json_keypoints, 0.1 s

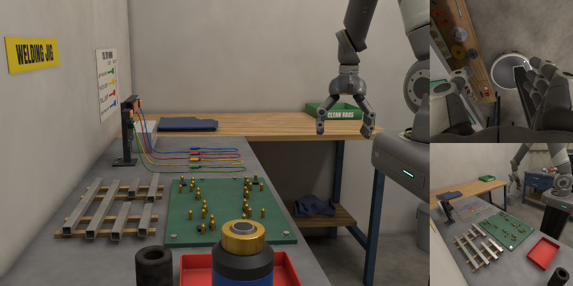R 69 -472 150, 0 0 -100, -98 22 0, 116, tips 0 -74 176, 30 65 178, 0 66 178, -30 66 178. Base. Camera 548 740 417, -5 -97 -25, -100 5 0
{"arm": {"points": [69.3, -471.4, 269.5, 135.3, -486.6, 149.2, 2.2, -456.8, 149.8], "thumb": [0.0, -74.1, 176.4], "index": [30.3, 65.3, 178.1], "middle": [0.0, 65.5, 178.1], "ring": [-30.3, 65.5, 178.1]}, "base": [0.0, 0.0, 0.000]}

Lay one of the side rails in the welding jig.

{"arm": {"points": [68.5, -472.0, 269.4, 126.2, -457.6, 149.6, 11.4, -486.0, 149.2], "thumb": [0.0, -66.1, 175.4], "index": [30.3, 53.3, 178.1], "middle": [0.0, 53.5, 178.1], "ring": [-30.3, 53.5, 178.1]}}
